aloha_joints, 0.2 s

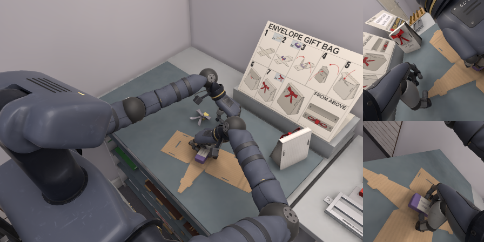R joints 60 16 -70 80 86 -67 -47, 497 59 820, 0 0 -100, -18 98 0, 26, tips 16 18 107, 17 73 108, 6 45 63, -10 43 56, -22 42 51. L joints 63 11 -46 44 77 -77 -64, 659 66 835, 0 0 -100, -13 99 0, 20, tips 17 -22 106, 17 -71 108, 6 -43 74, -10 -40 66, -21 -39 60. Torso joints 658. Base. Camera 32 -340 1652, 47 51 -72, 68 -73 -7
[1.098, 0.185, -0.801, 0.776, 1.351, -1.341, -1.119, 0.21, 0.017, -0.022, 0.106, 0.017, -0.071, 0.108, 0.006, -0.043, 0.074, -0.010, -0.040, 0.066, -0.021, -0.039, 0.060, 1.043, 0.273, -1.230, 1.397, 1.498, -1.173, -0.818, 0.27, 0.016, 0.018, 0.107, 0.017, 0.073, 0.108, 0.006, 0.045, 0.063, -0.010, 0.043, 0.056, -0.022, 0.042, 0.051, 0.658, 0.000, 0.000, 0.000]

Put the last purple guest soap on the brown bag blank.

[1.098, 0.185, -0.801, 0.776, 1.351, -1.341, -1.119, 0.21, 0.017, -0.022, 0.106, 0.017, -0.071, 0.107, 0.006, -0.043, 0.074, -0.010, -0.041, 0.065, -0.020, -0.039, 0.059, 1.043, 0.273, -1.230, 1.397, 1.497, -1.173, -0.817, 0.37, 0.015, 0.012, 0.111, 0.016, 0.082, 0.112, 0.006, 0.044, 0.068, -0.010, 0.042, 0.059, -0.022, 0.041, 0.054, 0.658, 0.000, 0.000, 0.000]
